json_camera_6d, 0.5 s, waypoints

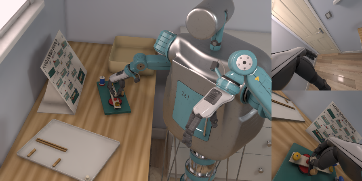R -103 11 1985, -10 80 58, -99 -16 5, 6, tips 15 35 124, 24 55 125, 6 57 125. L 182 116 1082, -5 83 55, 76 -33 56, 96, tips 15 12 123, 21 -106 124, 4 -106 125. Base. Camera 1188, 5 -83 -55
{"right": {"position": [-0.103, 0.011, 1.985], "rotation": [-0.132, 0.571, -0.810, -0.986, -0.161, 0.047], "gripper": 0.006, "thumb": [0.015, 0.035, 0.124], "index": [0.024, 0.055, 0.125], "middle": [0.006, 0.057, 0.125]}, "left": {"position": [0.182, 0.116, 1.082], "rotation": [-0.647, -0.447, 0.618, 0.761, -0.328, 0.560], "gripper": 0.096, "thumb": [0.015, 0.012, 0.123], "index": [0.021, -0.106, 0.124], "middle": [0.004, -0.106, 0.125]}, "base": [0.000, 0.000, 0.000]}

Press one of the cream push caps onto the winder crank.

{"right": {"position": [-0.103, 0.008, 1.983], "rotation": [-0.132, 0.571, -0.811, -0.986, -0.161, 0.047], "gripper": 0.000, "thumb": [0.015, 0.039, 0.123], "index": [0.023, 0.053, 0.124], "middle": [0.006, 0.055, 0.125]}, "left": {"position": [0.182, 0.116, 1.082], "rotation": [-0.647, -0.447, 0.618, 0.761, -0.327, 0.560], "gripper": 0.096, "thumb": [0.015, 0.012, 0.123], "index": [0.021, -0.106, 0.124], "middle": [0.004, -0.106, 0.125]}, "base": [0.000, 0.000, 0.000]}
